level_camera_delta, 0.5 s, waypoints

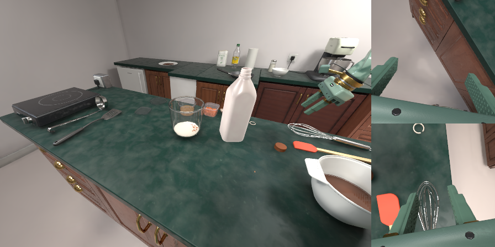R 507 260 496, -33 89 30, 35 -18 92, 44. L -481 182 100, -20 84 50, 93 0 36, 102. Base. Head -19 34. Camera 438, 0 56 83, 100 0 0

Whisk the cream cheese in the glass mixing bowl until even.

R497500501500500500500 L498501501500500500500 B475478480 E500500
